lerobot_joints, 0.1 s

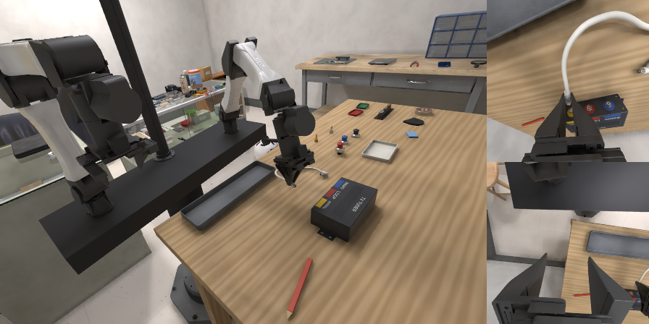R joints 9 -7 99 88 89 13, 247 -258 1029, -1 1 -100, 8 100 1, 75. L joints 27 38 81 41 92 6, 480 88 861, 33 -13 -94, 35 94 -1, 11. Camera 759 -407 1289, -58 63 -52, 78 61 -13
{"right_j1.pos": 8.9, "right_j2.pos": -6.5, "right_j3.pos": 98.7, "right_j4.pos": 88.5, "right_j5.pos": 89.1, "right_j6.pos": 13.2, "right_grip.pos": 100, "left_j1.pos": 26.8, "left_j2.pos": 37.7, "left_j3.pos": 80.7, "left_j4.pos": 41.0, "left_j5.pos": 91.5, "left_j6.pos": 6.3, "left_grip.pos": 15}

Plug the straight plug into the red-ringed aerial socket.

{"right_j1.pos": 8.9, "right_j2.pos": -6.5, "right_j3.pos": 98.7, "right_j4.pos": 88.5, "right_j5.pos": 89.1, "right_j6.pos": 13.2, "right_grip.pos": 100, "left_j1.pos": 24.8, "left_j2.pos": 39.2, "left_j3.pos": 78.8, "left_j4.pos": 41.2, "left_j5.pos": 93.1, "left_j6.pos": 11.2, "left_grip.pos": 2}
